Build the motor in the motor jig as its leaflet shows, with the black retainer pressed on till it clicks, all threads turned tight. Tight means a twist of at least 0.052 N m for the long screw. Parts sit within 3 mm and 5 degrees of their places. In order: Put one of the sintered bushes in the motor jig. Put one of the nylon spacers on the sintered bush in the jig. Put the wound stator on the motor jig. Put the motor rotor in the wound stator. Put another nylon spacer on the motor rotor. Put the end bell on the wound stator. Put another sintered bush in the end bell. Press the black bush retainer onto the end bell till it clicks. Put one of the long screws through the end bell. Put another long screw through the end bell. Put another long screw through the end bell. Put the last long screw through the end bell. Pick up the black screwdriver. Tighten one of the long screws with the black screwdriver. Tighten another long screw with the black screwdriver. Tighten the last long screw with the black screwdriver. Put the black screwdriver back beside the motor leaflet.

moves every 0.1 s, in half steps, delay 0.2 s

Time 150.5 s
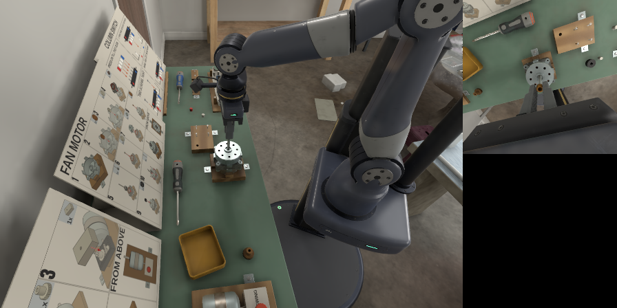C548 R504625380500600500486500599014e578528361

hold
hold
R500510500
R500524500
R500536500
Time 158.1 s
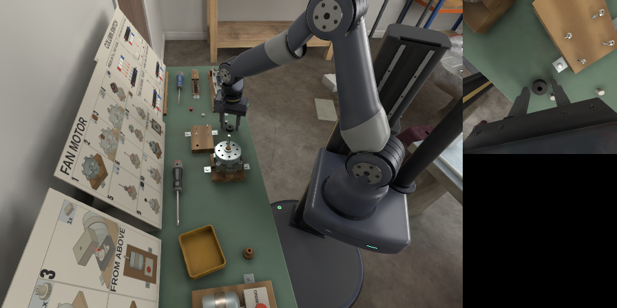C548 R507661426500600500402500521035e555543389

hold
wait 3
R500484497
R500466497
R502444493500498500500
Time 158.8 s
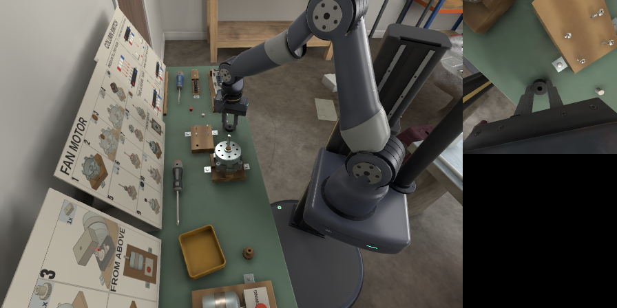C548 R507660427500600499402500521028e556543388

R500426486500494500500
R498418469500484500500
R497418450500476500500
R499434438500472500500
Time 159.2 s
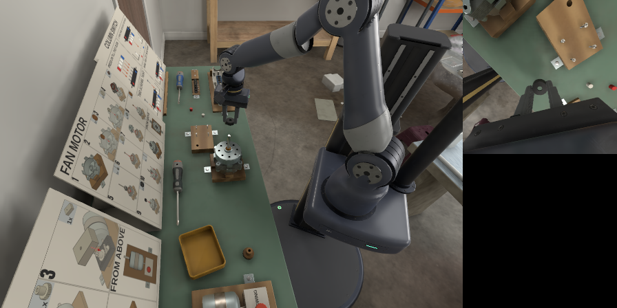C548 R506649425500600500402500519029e560539384

R498446431500468500500
R497452429500464500500
R498454428499464499500
R498456431499466499500
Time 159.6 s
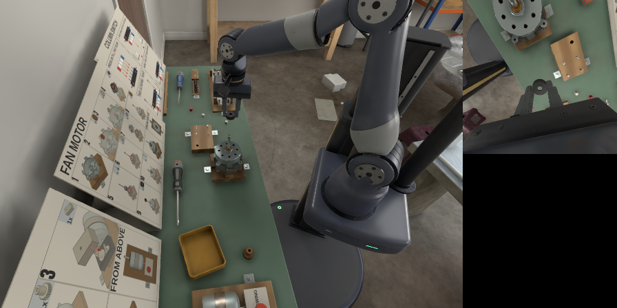C548 R506632411500600500400500494028e571532371

R497456432500466500500
R497456429500466500500
R498458431499466499500
R498464431497466500500
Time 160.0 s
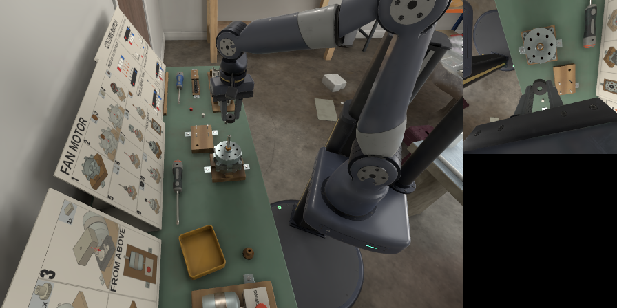C548 R505624397500600501404500470028e576529365

R498476436499470501500
R497500456500480500500
R498520480500490500500
R499524496
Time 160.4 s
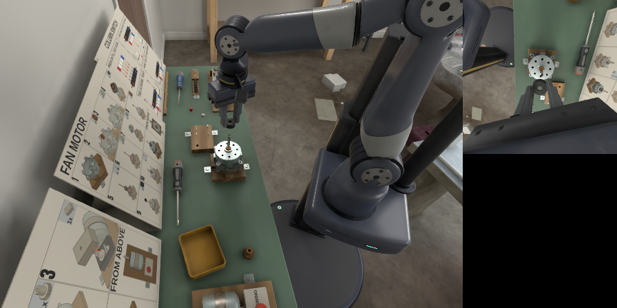C548 R505616382500600501415500448028e581528360

R501516499
R500510500
R500506500
R500504500
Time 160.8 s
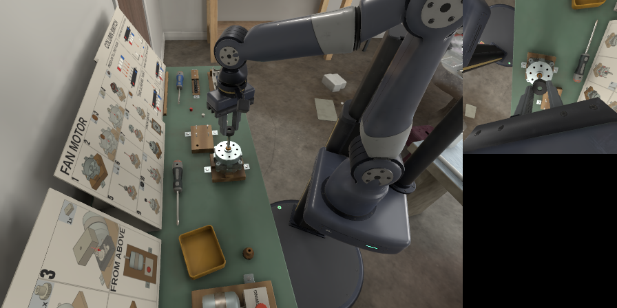C548 R504620380500600500417500444028e580528360

hold
hold
hold
hold
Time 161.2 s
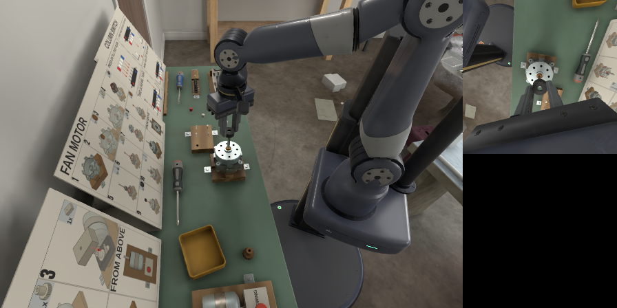C548 R504621380500600500417500444028e580528360

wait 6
R501502501
R501506501
R501510501
R501510499
R501510499
R501510499
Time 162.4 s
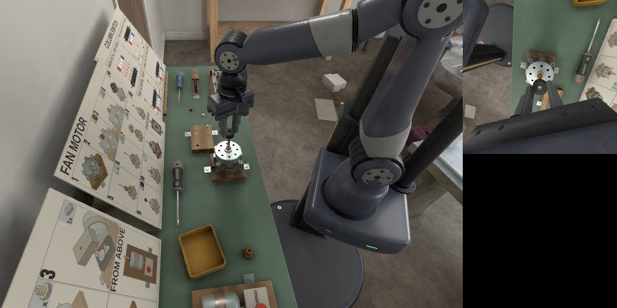C548 R505623380500600500417500444028e579528361

R500508500
hold
hold
hold
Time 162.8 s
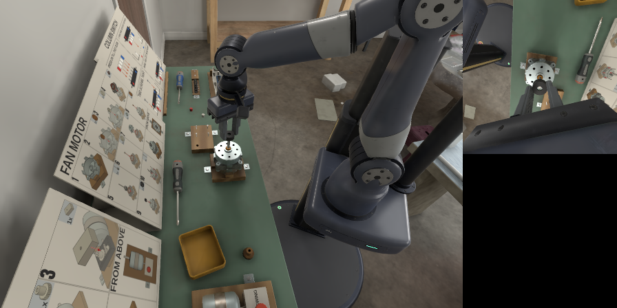C548 R505625380500600500417500444028e578528361

R501510499
R501522499
R500536500
R500542500
R500538500
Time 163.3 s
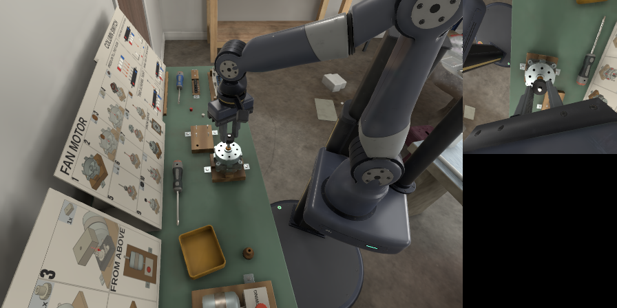C548 R505628380500600500417500444028e577529361

R500528500
R501514499
hold
hold
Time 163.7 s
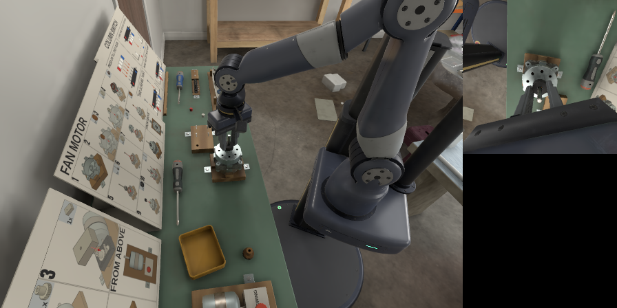C548 R505636380500600500417500444028e573530362

hold
R500502500
R500506500
R500510500
R500512500
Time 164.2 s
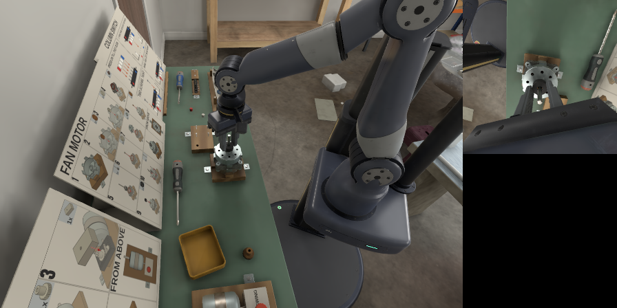C548 R505637380500600500417500444028e573530362

R501512499
R501512499
R500516500
R500520500
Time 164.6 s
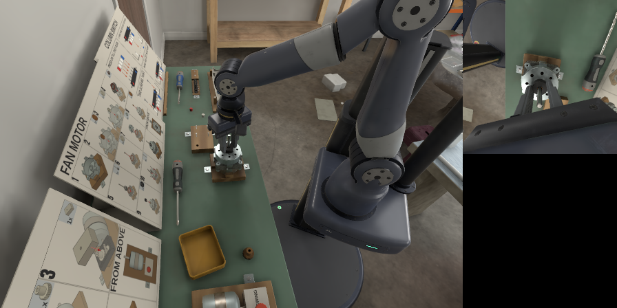C548 R505638380500600500417500444028e572530362

R500500500
hold
hold
hold
